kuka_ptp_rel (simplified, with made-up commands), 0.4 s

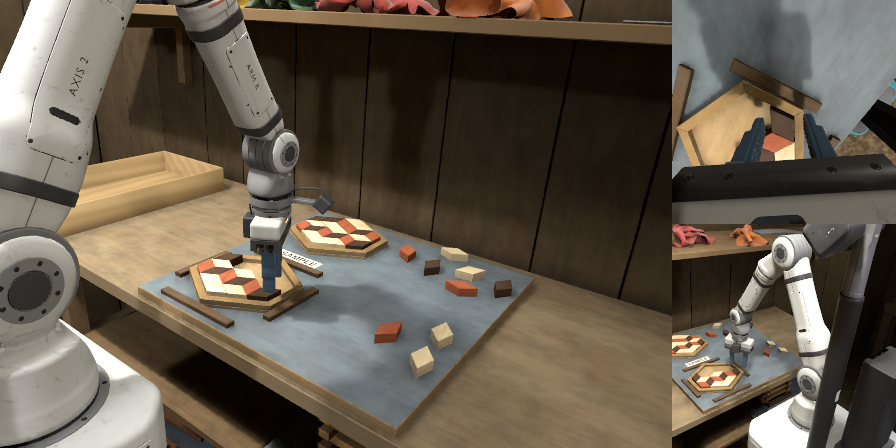R joints -2 22 128 0 29 60, 463 12 74, 1 0 -100, -85 -53 -1, 44. Torso joints 533. Base. Camera -115 -536 495, 75 55 -37, 60 -80 4

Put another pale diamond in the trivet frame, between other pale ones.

PTP_REL {A1 9.84, A2 2.62, A3 -5.44, A4 0.62, A5 2.73, A6 -21.41}
